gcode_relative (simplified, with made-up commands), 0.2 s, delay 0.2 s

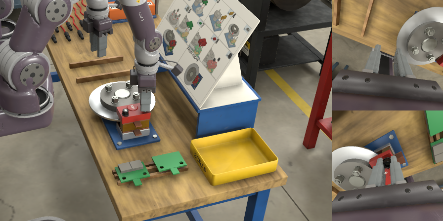R 412 -112 120, 0 0 -100, -33 -94 -1, 16. L 354 147 173, 0 1 -100, 21 -98 -1, 32. Base. Camera -112 -1325 1070, 35 72 -59, 91 -40 6

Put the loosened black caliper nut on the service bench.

T1 G91 G1 X-0.1 Y-0.1 Z8.9 A0.0 B0.0 C-0.5 S0.5
